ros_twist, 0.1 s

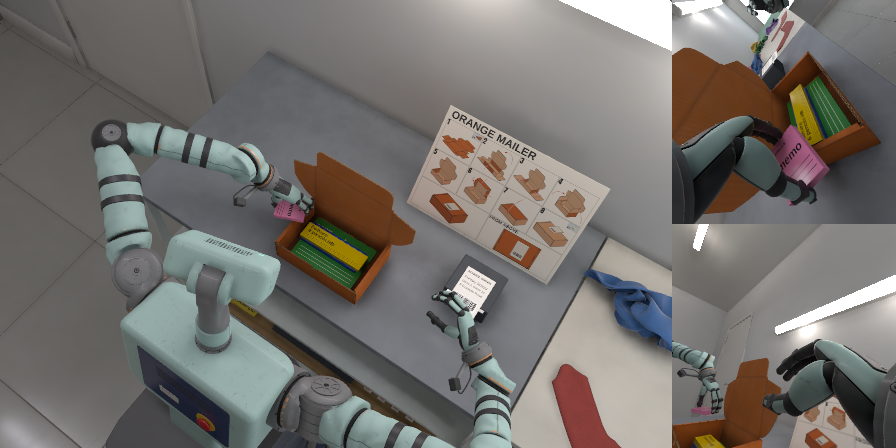R 425 -302 1024, 9 96 -26, 60 15 79, 30, tips 13 18 105, 18 61 105, 4 61 105. L 487 135 932, 12 5 -99, -37 93 0, 70, tips 15 1 105, 18 -81 105, 4 -81 105. Base. Camera -121 -403 2300, 40 27 -87, 57 -82 1

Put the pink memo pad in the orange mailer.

right_twist: {linear: {x: 0.000, y: 0.000, z: 0.000}, angular: {x: 0.00, y: 0.00, z: 0.00}}
right_gripper: {position: 0.030}
right_thumb: {thumb_x: 0.000, thumb_y: 0.000, thumb_z: 0.000}
right_index: {index_x: 0.000, index_y: 0.000, index_z: 0.000}
right_middle: {middle_x: 0.000, middle_y: 0.000, middle_z: 0.000}
left_twist: {linear: {x: -0.001, y: -0.226, z: -0.001}, angular: {x: 0.08, y: 0.00, z: -0.70}}
left_gripper: {position: 0.055}
left_thumb: {thumb_x: 0.000, thumb_y: 0.000, thumb_z: 0.000}
left_index: {index_x: 0.000, index_y: 0.000, index_z: 0.000}
left_middle: {middle_x: 0.000, middle_y: 0.000, middle_z: 0.000}
cmd_vel: {linear: {x: 0.000, y: 0.000}, angular: {z: 0.00}}
